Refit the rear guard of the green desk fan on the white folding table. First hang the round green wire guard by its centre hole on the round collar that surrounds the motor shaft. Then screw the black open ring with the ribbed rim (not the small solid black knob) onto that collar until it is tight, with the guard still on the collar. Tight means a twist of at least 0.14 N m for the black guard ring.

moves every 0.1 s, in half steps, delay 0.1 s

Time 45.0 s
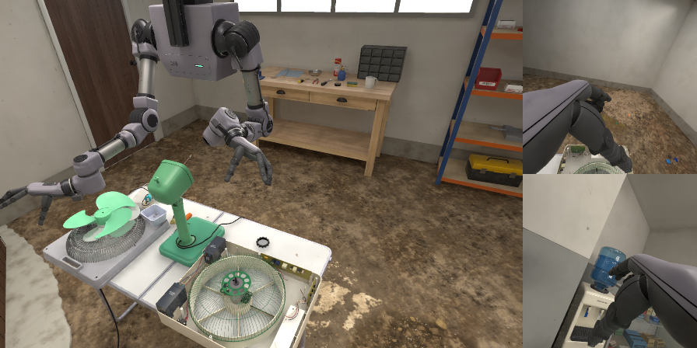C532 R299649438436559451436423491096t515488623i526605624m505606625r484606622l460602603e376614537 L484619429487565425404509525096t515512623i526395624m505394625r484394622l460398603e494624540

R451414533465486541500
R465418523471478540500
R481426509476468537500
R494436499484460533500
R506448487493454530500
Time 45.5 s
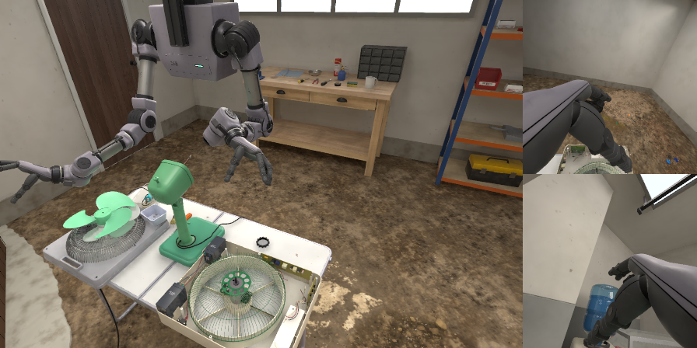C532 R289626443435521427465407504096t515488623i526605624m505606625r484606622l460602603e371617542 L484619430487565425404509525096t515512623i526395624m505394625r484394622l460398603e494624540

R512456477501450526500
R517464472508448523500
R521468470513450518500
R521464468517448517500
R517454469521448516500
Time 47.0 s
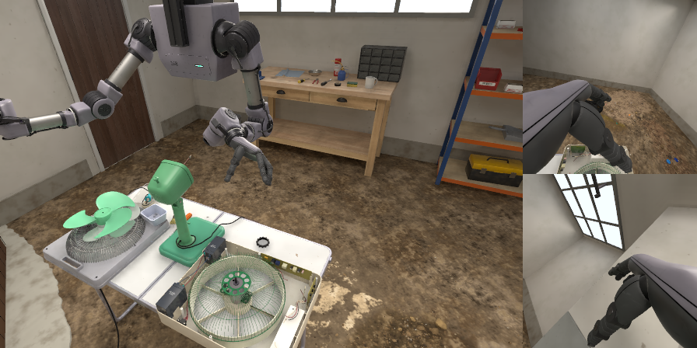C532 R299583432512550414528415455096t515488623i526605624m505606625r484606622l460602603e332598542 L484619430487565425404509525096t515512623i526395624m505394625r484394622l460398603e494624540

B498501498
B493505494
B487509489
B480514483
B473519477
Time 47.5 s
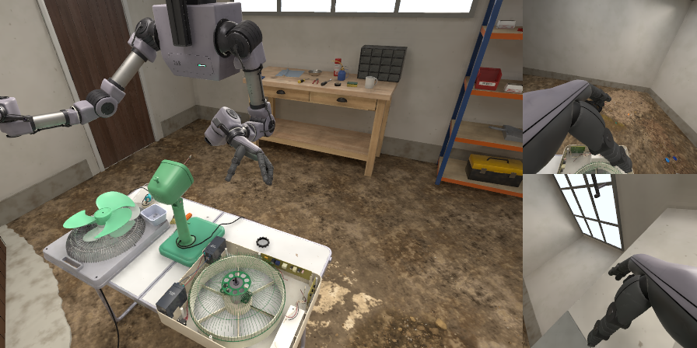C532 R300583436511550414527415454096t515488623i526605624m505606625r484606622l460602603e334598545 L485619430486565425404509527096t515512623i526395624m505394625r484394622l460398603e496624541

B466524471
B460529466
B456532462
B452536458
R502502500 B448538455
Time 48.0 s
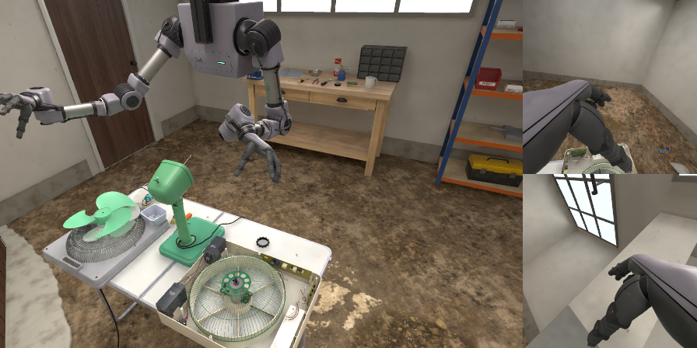C532 R308583463500550413522415452096t515488623i526605624m505606625r484606622l460602603e353598565 L491619435477565428408509538096t515512623i526395624m505394625r484394622l460398603e513624544

B445541452
B444542450
B442544449
B442544449
B440545447
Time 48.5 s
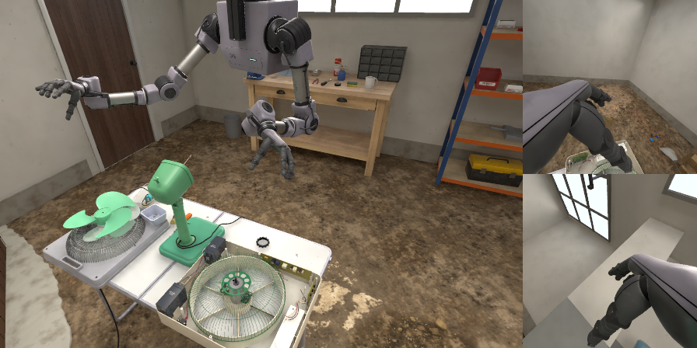C532 R326583501485550414513415449096t515488623i526605624m505606625r484606622l460602603e387598593 L501619442465565433416509553096t515512623i526395624m505394625r484394622l460398603e542624544

B441545448
B442543449
B445541451
B449538456
B452536458
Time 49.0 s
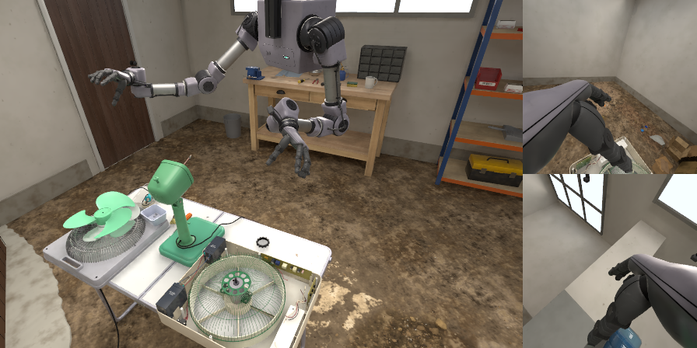C532 R351583536470550419503415447096t515488623i526605624m505606625r484606622l460602603e428598616 L513619446453565440427509568096t515512623i526395624m505394625r484394622l460398603e571624540

B456532462
B462527467
B467523472
B474519477
B481514483
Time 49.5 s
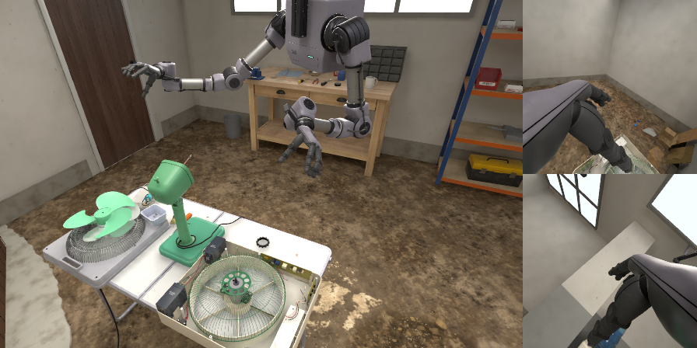C532 R372584557460550423496415447096t515488623i526605624m505606625r484606622l460602603e460598627 L522619448446565447436510576096t515512623i526395624m505394625r484394622l460398603e592624533

B487509489
B494504495
hold
hold
hold
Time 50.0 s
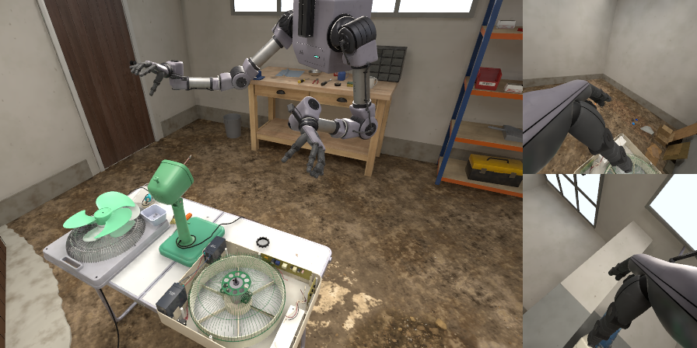C532 R376583561458550424495415447096t515488623i526605624m505606625r484606622l460602603e469598629 L523619448444565448438509578096t515512623i526395624m505394625r484394622l460398603e597624530

hold
hold
R500502500 L500502500
R500506500e500506500 L500506500e500506500
R500516500e500516500 L500516500e500516500
R500526500e500528500 L500526500e500528500
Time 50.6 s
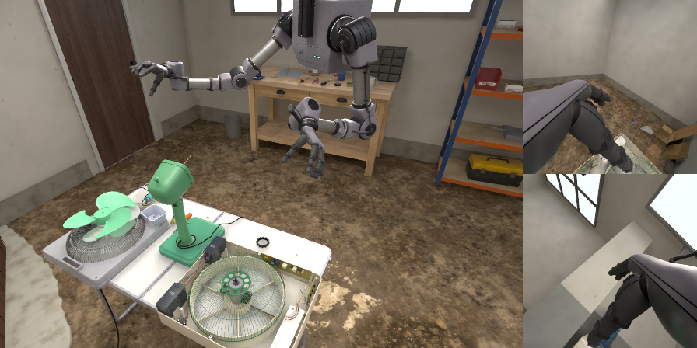C532 R376584561458550424495415447096t515488623i526605624m505606625r484606622l460602603e469598629 L523620448444565448438509578096t515512623i526395624m505394625r484394622l460398603e597624530

R500534500e500536500 L500534500e500536500
R500542500e500542500 L500542500e500540500
R500550500e502546500 L500550500e502542502
R500554500e502546500 L500552500e504542501
R500552500e502546500 L500550500e504542501
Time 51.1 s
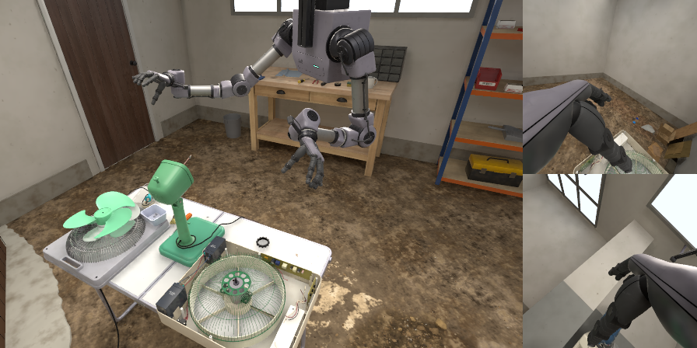C532 R376595561458550424495415447096t515488623i526605624m505606625r484606622l460602603e469607629 L523631448444565448438509578096t515512623i526395624m505394625r484394622l460398603e598633530

R500544500e500544500 L500546500e502542502
R500540500e500542500 L500542500e500542500
R500540500e500542500 L500540500e500544500
R500540500e500542500 L500540500e500542500
R500542500e500544500 L500542500e500544500
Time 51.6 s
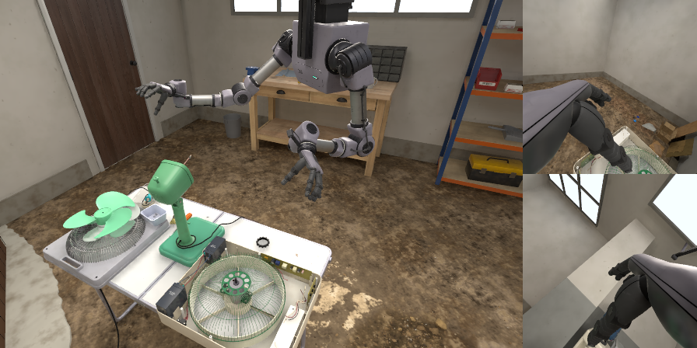C532 R377606561458550424495415447096t515488623i526605624m505606625r484606622l460602603e469618629 L523642448444565448438509578096t515512623i526395624m505394625r484394622l460398603e598644531

R500544500e500544500 L502544500e500544500
R500546500e500544500 L500544500e502544500
R500544500e500544500 L500544500e500544500
R500540500e500542500 L500540500e498542500
R500540500e500542500 L500542500e500542500
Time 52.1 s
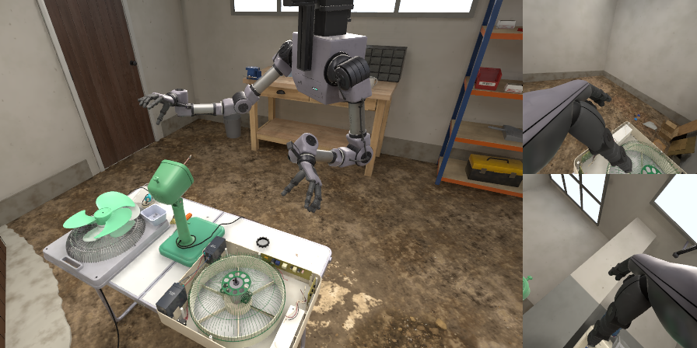C532 R377618561458550424495415447096t515488623i526605624m505606625r484606622l460602603e469630629 L523653448444565448438509578096t515512623i526395624m505394625r484394622l460398603e598656531

R500542500e500542500 L500542500e500542500
R500542500e500542500 L500542500e500542500
R500544500e500544500 L500544500e500544500
R500542500e500544500 L500544500e500544500
R500542500e500544500 L500542500e500544500
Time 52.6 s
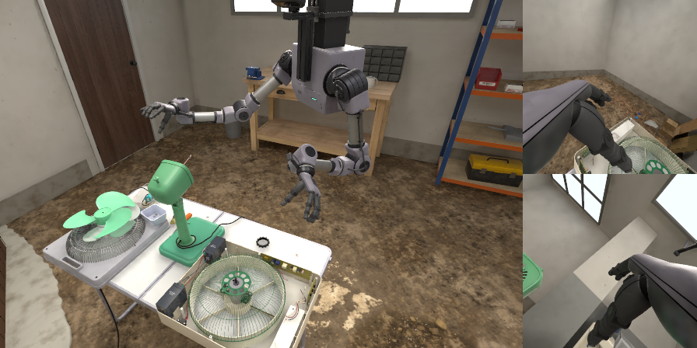C532 R377630561458550424495415447096t515488623i526605624m505606625r484606622l460602603e469643629 L523666448444565448438509578096t515512623i526395624m505394625r484394622l460398603e598669531

R500542500e500542500 L500542500e500542500
R500544500e500542500 L500542500e500542500
R500544500e500542500 L500542500e500542500
R500540500e500542500 L500540500e500542500
R500540500e500542500 L500540500e500542500
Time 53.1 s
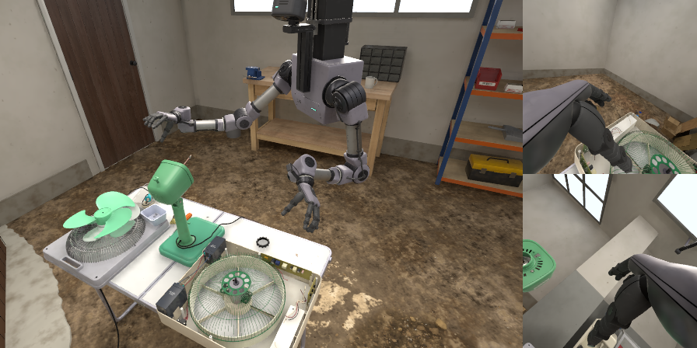C532 R377640562458550424495415447096t515488623i526605624m505606625r484606622l460602603e469652629 L523676448444565448438509578096t515512623i526395624m505394625r484394622l460398603e598678531

R500538500e498542500 L500538500e498544500
R500532500e498542500 L500532500e496546499
R500520500e498530500 L500522500e496534499
R500512500e498516500 L500512500e498518500
L500504500
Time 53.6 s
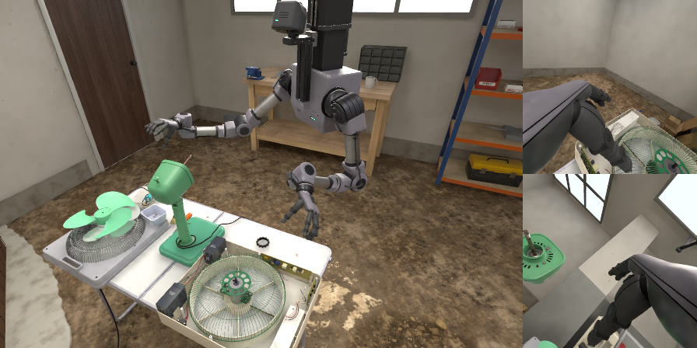C532 R377648561458550424495415447096t515488623i526605624m505606625r484606622l460602603e469662629 L523684448444565448438509578096t515512623i526395624m505394625r484394622l460398603e597689530

R500502500
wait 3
L498500500
L495496497495504497500
L488492492490510492500
L479484485483516487500
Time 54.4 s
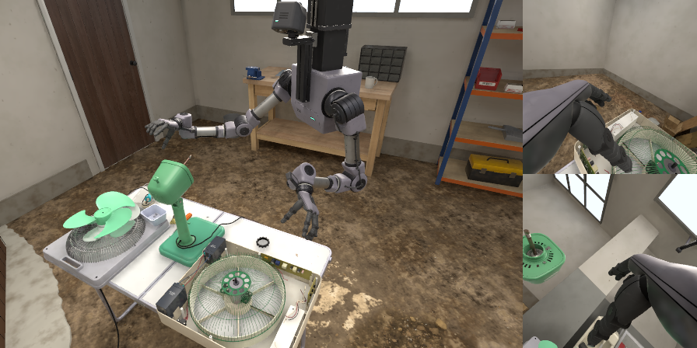C532 R376648562458550424495415447096t515488623i526605624m505606625r484606622l460602603e469663629 L522683447444565448440512579096t515512623i526395624m505394625r484394622l460398603e597689530

L469476483476522482500
L460470481469530475500
L454466480462534468500
L443462480452540460500
L434460483445544453500
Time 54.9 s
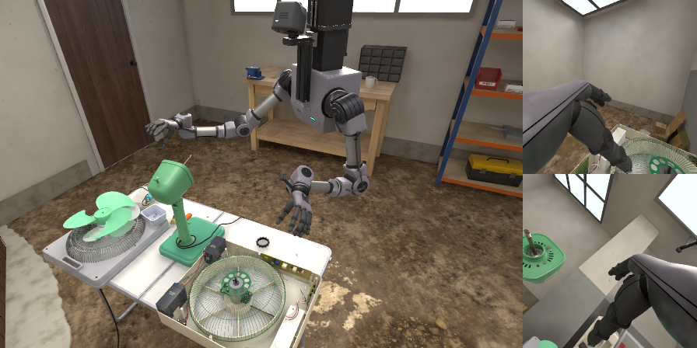C532 R377648561458550424495415447096t515488623i526605624m505606625r484606622l460602603e469663629 L513676442446563444466544583096t515512623i526395624m505394625r484394622l460398603e598689524

L429460488437546446500
L424462493430548439500
L421468500423550435500
L420476508416550430500
L423490514410548427500
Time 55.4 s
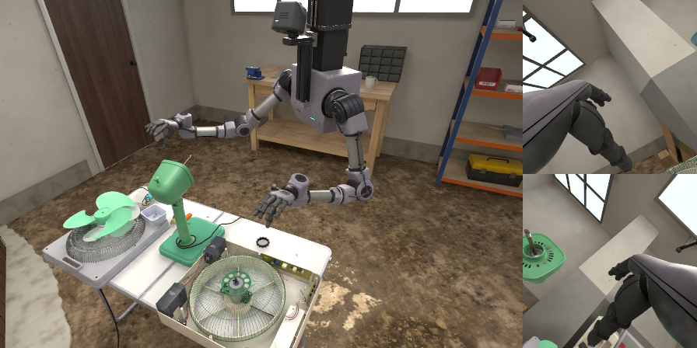C532 R377648561458550424495415447096t515488623i526605624m505606625r484606622l460602603e469663629 L494666440451552430531585541096t515512623i526395624m505394625r484394622l460398603e598687510

L424504518403550422500
L432520518398550421500
L444534518399550423500
L456550514395552424500
L469562508390556422500
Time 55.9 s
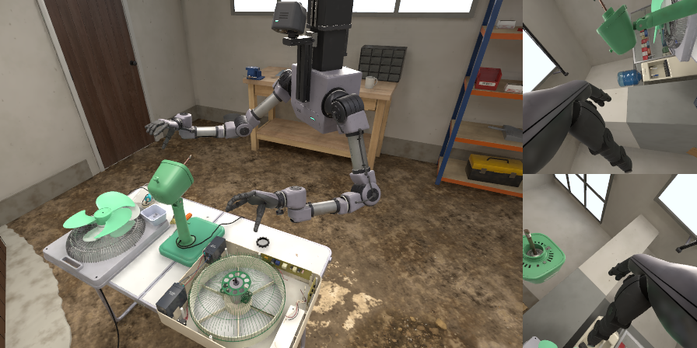C532 R377648562458550424495415447096t515488623i526605624m505606625r484606622l460602603e469663629 L476669444443517420579537452096t515512623i526395624m505394625r484394622l460398603e598682493

L485568497395556425500
L504580487397560425500
L522582474406560430500
L538584465412562431500
L551576456423560435500
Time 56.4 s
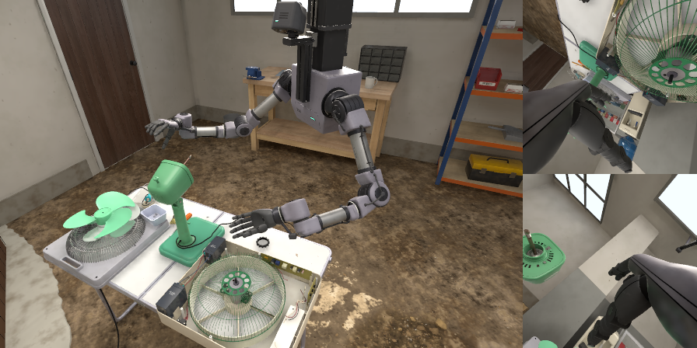C532 R377648561458550424495415447096t515488623i526605624m505606625r484606622l460602603e469663629 L475688443412501452535434434096t515512623i526395624m505394625r484394622l460398603e599671476

L564572450433558435500
L574560446446554439500
L581550445455552441500
L582538447464546446500
L577526452473538452500
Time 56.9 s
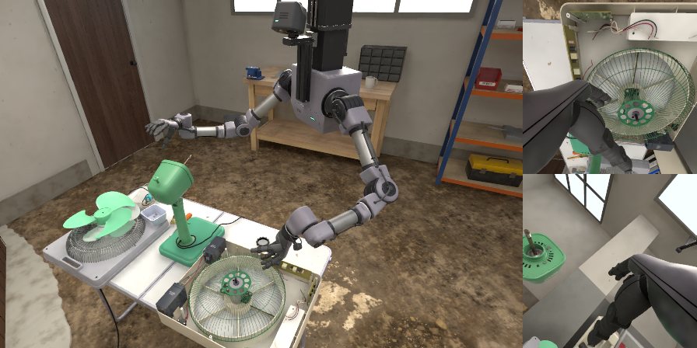C532 R377648561458550424495415447096t515488623i526605624m505606625r484606622l460602603e469663629 L493705431407537491466409478096t515512623i526395624m505394625r484394622l460398603e600660464

L571518457480534457500
L562512462486526466500
L550506471491520473500
L537504481494514479500
L521502490498508488500
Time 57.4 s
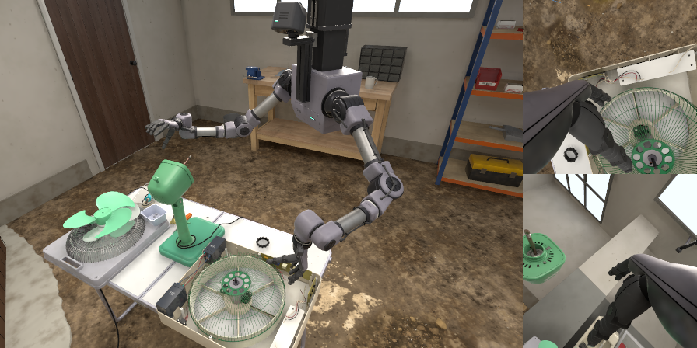C532 R377648561458550424495415447096t515488623i526605624m505606625r484606622l460602603e469663629 L510710422423564506436423504096t515512623i526395624m505394625r484394622l460398603e600652458

L508500497
L502500498500500498500
hold
hold
L489540498500500498500
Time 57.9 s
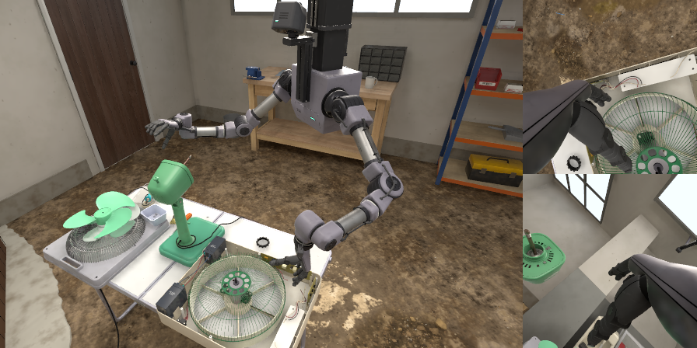C532 R377648561458550424495415447096t515488623i526605624m505606625r484606622l460602603e469663629 L512710421426567507433426506096t515512623i526395624m505394625r484394622l460398603e600652458

L481580495499500494500
L478590502
L482572503
L488554500
L488544500
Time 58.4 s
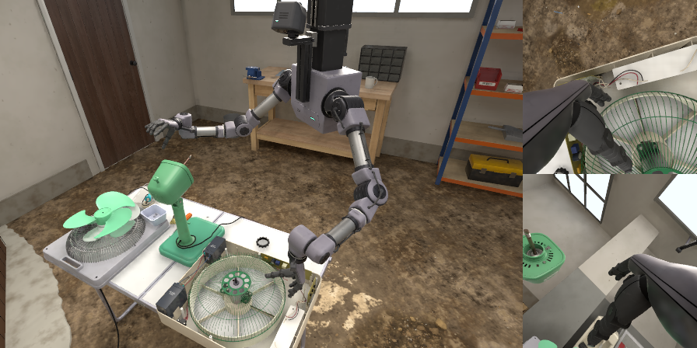C532 R377648561458550424495415447096t515488623i526605624m505606625r484606622l460602603e469663629 L508729420428569507431428506096t515512623i526395624m505394625r484394622l460398603e590663464

L484526501
L484510503
L490492500
L498482500501500504500
L500474500499500506500
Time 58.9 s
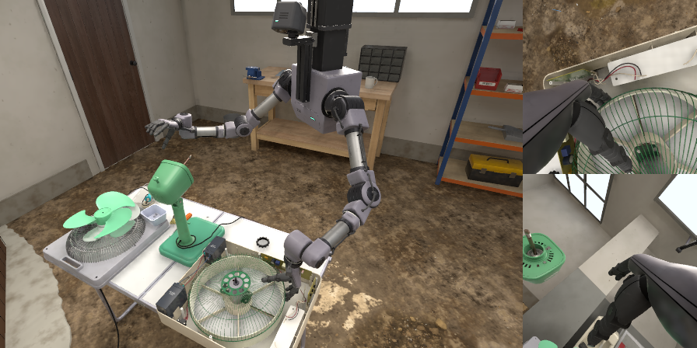C532 R377648562458550424495415447096t515488623i526605624m505606625r484606622l460602603e469663629 L505731421428569507432427506096t515512623i526394624m505394625r484394622l460398603e586665466

L502474500499500508500
L500476498500500512500
L500478500503500516500
L502478500504500520500
L502480500502500524500
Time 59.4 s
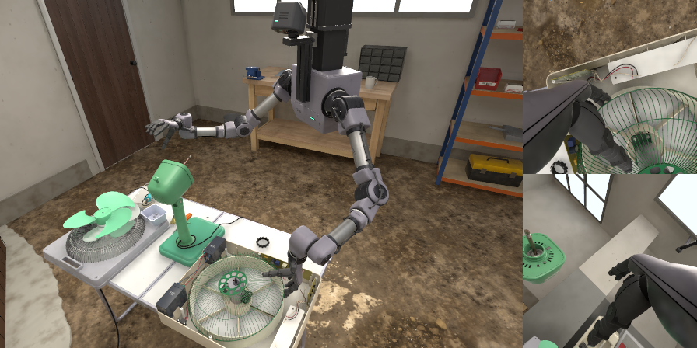C532 R377648561458550424495415447096t515488623i526605624m505606625r484606622l460602603e469663629 L505724421420559507441420505096t515512623i526393624m505393625r484394622l460398603e594661464

L500484500501500530500
L502488502502500536500i500502501
L508490501505502540500
L512492498505502540500i500504502
L512494498503500540500i499505502m500503501
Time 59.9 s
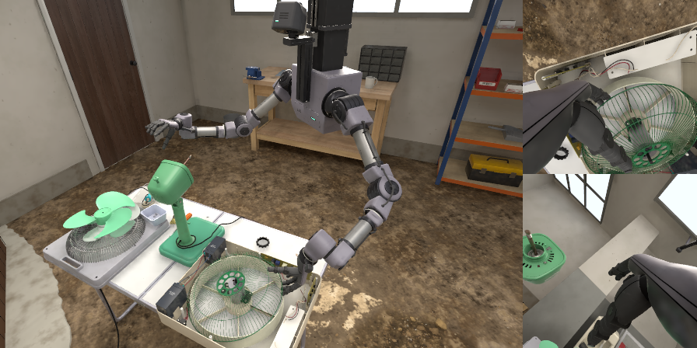C532 R377648561458550424495415447096t515488623i526605624m505606625r484606622l460602603e469663629 L506720421407536509464407503096t515512623i526391623m505392625r484394622l460398603e602659464

L510494498503498540500i499506502
L502490500503498538500
L492488499501500530500i499507502m500503500
L490490500502500520500i499507502
Li499508503m500499500
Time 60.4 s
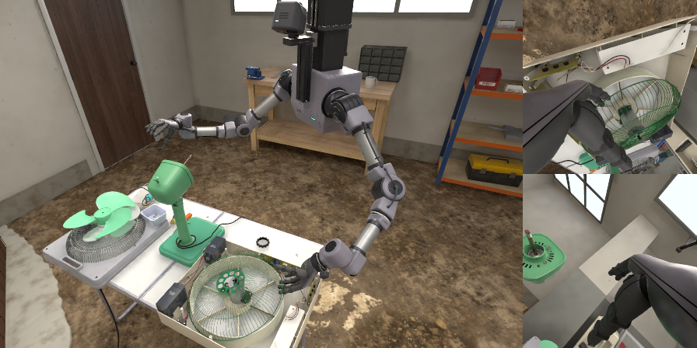C532 R377648562458550424495415447096t515488623i526605624m505606625r484606622l460602603e469663629 L508717420401507509493400501096t515512623i526392623m505395626r484393622l460398603e609662469

hold
Li499508503
hold
Li499508503
hold
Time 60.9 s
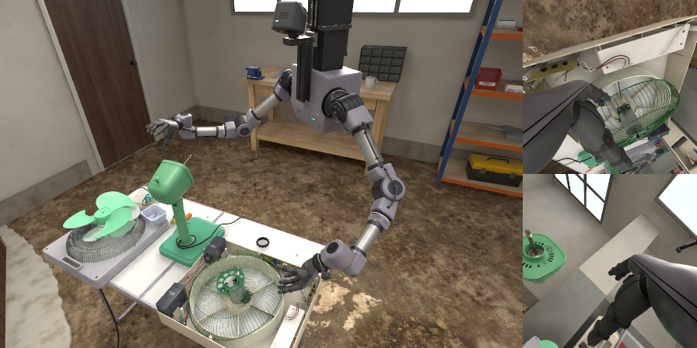C532 R377648562458550424495415447096t515488623i526605624m505606625r484606622l460602603e469663629 L508717420401506509494400501096t515512623i526394624m505394626r484393622l460398603e609662470

hold
L476494504499502508500i499507502
L462492505501502516500
L459490507503502526500
L469490506503500530500
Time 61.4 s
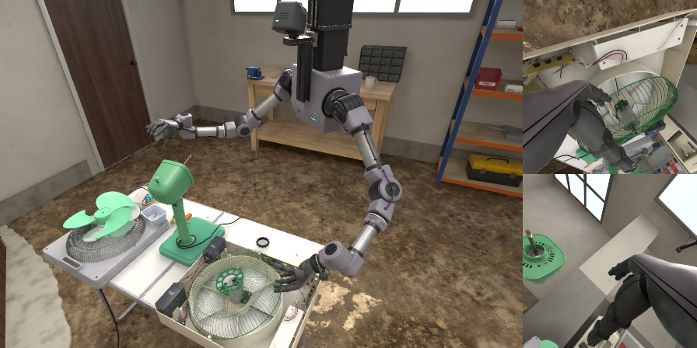C532 R377648562458550424495415447096t515488623i526605624m505606625r484606622l460602603e469663629 L504716421400499509501400500096t515512623i526397625m505394626r484393622l460398603e607664471

L480490504504500534500
L484492501502500534500t500498501m500502500r500502500l500501501
L484494501502500534500t500499500i500499500m500500499r500505500l501503502
L482494503504500534500t500493502i500501500m500502500r501508500l501505503
L478500502504500534500t500482504i499509501m500505500r501507500l501506503
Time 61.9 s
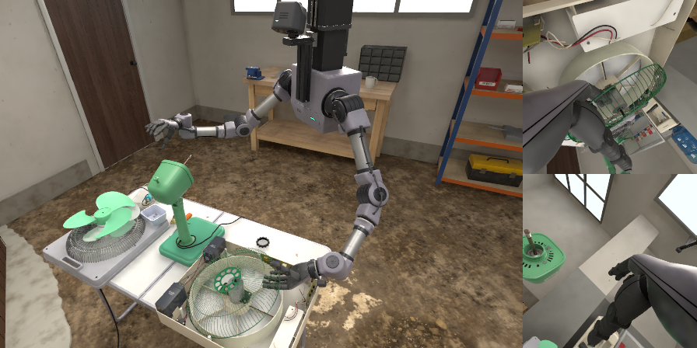C532 R377648562458550424495415447096t515488623i526605624m505606625r484606622l460602603e469663629 L499713421405469509530405497096t515511623i525400626m505395625r484397622l461400604e598672477

L474506503503500530500t500469504i499516501m500510501r500505500
L480504504502500520500t501467502i499517501m500511501r500503500l501503501
Lt500510497i501493498m500500499r500502500l500501500
Lt500518497i501491498m500499499r500505500l500502501
Lt500517497i501494498m500502499r501508500l501504502
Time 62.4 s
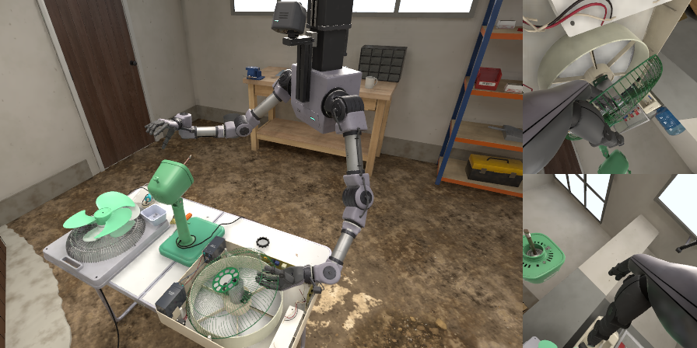C532 R376648561458550424495415447096t515488623i526605624m505606625r484606622l460602603e469663629 L496712422412453508547412496066t515488627i524411627m505403626r485404622l462406607e586677480

Lt500500498i500505499m500508500r501510500l502508503
Lt500499499i500504500m500505500r500505500l500502501
Lt500497500i500505500m500505500r500505500l500502501
Lt500495500i499505500m500505500r500505500l501503500
Lm500505500l501506501
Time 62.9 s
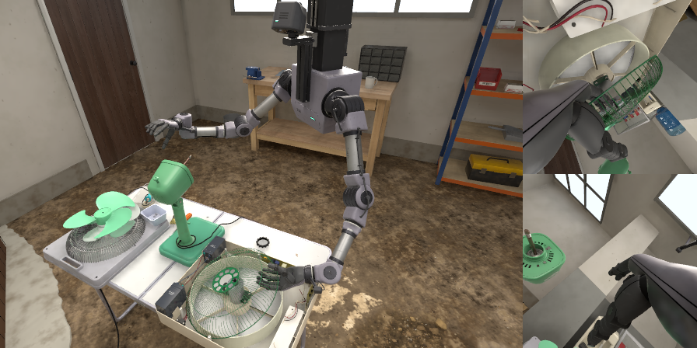C532 R377648561458550424495415447096t515488623i526605624m505606625r484606622l460602603e469663629 L496712422412453508547412496070t515496624i524413625m505409625r486414622l463411609e587677480

Li500505500m500505500r500505500l501505500
Lt500496500i500505500m500505500r500505500l501504500
Lt500495500i500505500m500505500r500505500l501504500
Li500505500m500505500r500505500l501504500
Lt500496500i500505500m500505500r500505500l501504500
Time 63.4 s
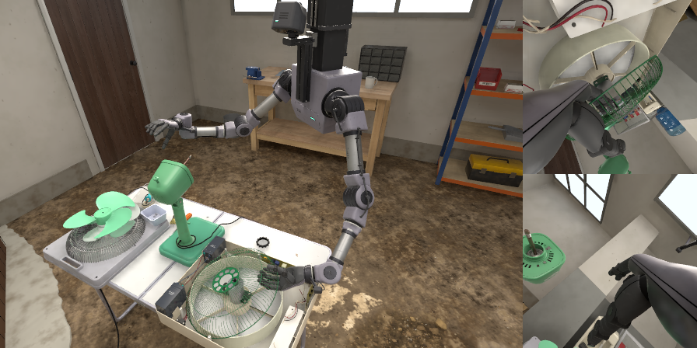C532 R377648561458550424495415447096t515488623i526605624m505606625r484606622l460602603e469663629 L496712422412453508547412496055t515489624i523420625m505417625r486422622l465419610e587677480

Lt499496500i500505500m500505500r500505500l501504500
Lt499496500i500505500m500505500r500505500l501504500
Lt500496500i500505500m500505500r500505500l501504500
Lt500496500i500505500m500505500r500505500l501504500
Lt500495500i500505500m500505500r500505500l501504500
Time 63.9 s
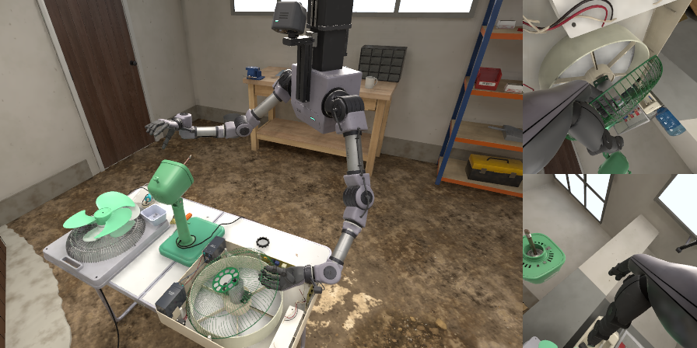C532 R377648561458550424495415447096t515488623i526605624m505606625r484606622l460602603e469663629 L496712422412453508547412496042t515483624i523428625m505425625r487430622l466425610e587677480

Lt500495500i500505500m500505500r500505500l501504500
Lt500495500i500505500m500505500r500505500l501504500
Lt500495500i500505500m500505500r500505500l501505500
Lt500495500i500505500m500505500r500505500l501505500
Lt500495500i500505500m500505500r500505500l501505500
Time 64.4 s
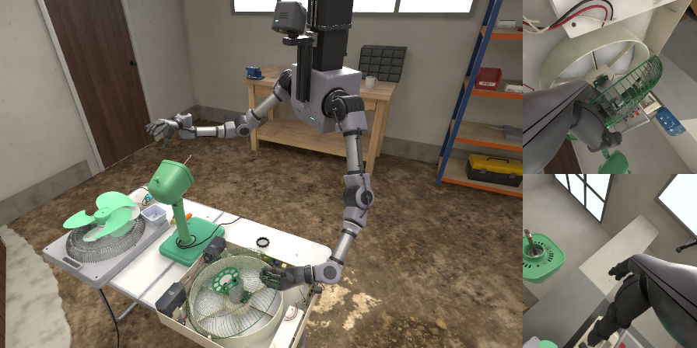C532 R377648561458550424495415447096t515488623i526605624m505606625r484606622l460602603e469663629 L496712422412453508547412496027t515476624i522435625m505433625r488437622l468432610e587677480

Lt500495500i500505500m500505500r500505500l501506500
Lt500495500i500505500m500505500r500505500l500500499
Lt500495500i499505500m500505500r500505500l500499500
Lt500495500i499506500m500505500r500505500
Lt500495500i500500499m500505500r500505500l500499500
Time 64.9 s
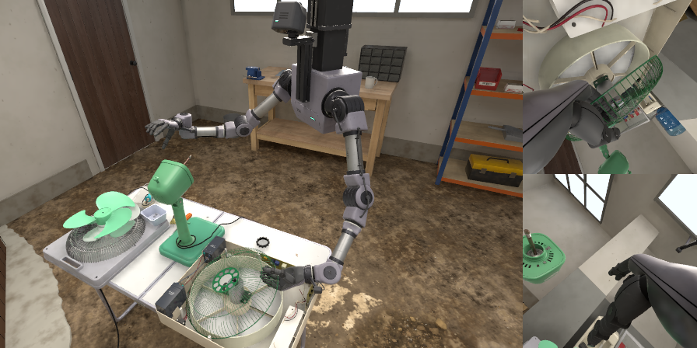C532 R377648562458550424495415447096t515488623i526605624m505606625r484606622l460602603e469663629 L496712422412453508547412496011t515468625i521442626m505441625r489445622l468435609e587677480

Lt500495500i500499499m500505500
Lt500495500m500505500r500501499
Lt500495500m500505500
Lt501491497i500504499m500502498r500502499
Lt502479491i499510496m500505496r500502499
Lt504469485i499515494m500509495r500503499l500501500
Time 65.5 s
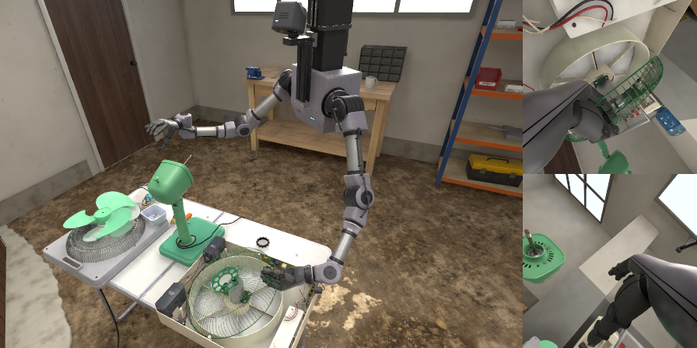C532 R377648561458550424495415447096t515488623i526605624m505606625r484606622l460602603e469663629 L496712422412453508547412496006t515464625i521442625m505445626r489448621l468435609e587677480

Lt504470485m500510495r500505498
Lm500511495
Ll500501500
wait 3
L498478500
L498454498
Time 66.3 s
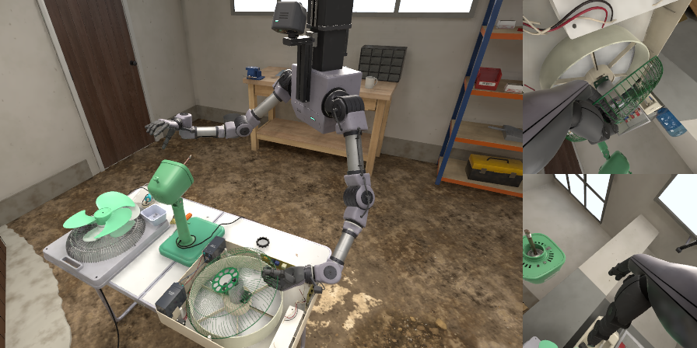C532 R377648561458550424495415447096t515488623i526605624m505606625r484606622l460602603e469663629 L496712422412454509546411496001t515462624i521447623m505444625r489447621l468436609e587677480

L500428498
L502416498
L506404497
L511398494
L521394490
